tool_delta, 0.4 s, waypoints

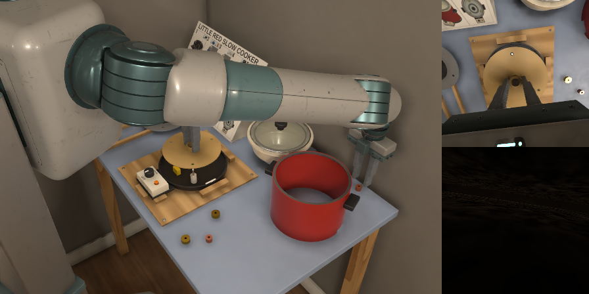R 404 912 940, 0 100 0, 57 0 -82, 33. L -107 853 1040, 0 100 0, 59 0 -81, 35. Base. Camera 961, -1 64 77, 100 2 0

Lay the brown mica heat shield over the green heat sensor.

R500500500 L500501504500500500490 B500500500
